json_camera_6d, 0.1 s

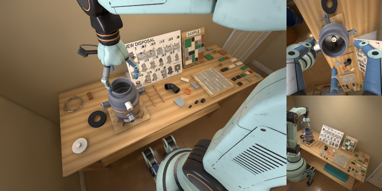R -94 -72 430, -1 56 83, 42 -75 51, 111, tips 0 -63 147, 55 32 147, -55 32 147. Base. Camera 637, 0 -55 -83
{"arm": {"position": [-0.094, -0.072, 0.430], "rotation": [-0.908, -0.352, 0.228, 0.419, -0.753, 0.507], "gripper": 0.111, "thumb": [0.000, -0.063, 0.147], "index": [0.055, 0.032, 0.147], "middle": [-0.055, 0.032, 0.147]}, "base": [0.000, 0.000, 0.000]}

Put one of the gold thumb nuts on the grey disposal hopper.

{"arm": {"position": [-0.094, -0.072, 0.430], "rotation": [-0.907, -0.354, 0.230, 0.422, -0.752, 0.506], "gripper": 0.111, "thumb": [0.000, -0.063, 0.147], "index": [0.055, 0.032, 0.147], "middle": [-0.055, 0.032, 0.147]}, "base": [0.000, -0.005, 0.000]}
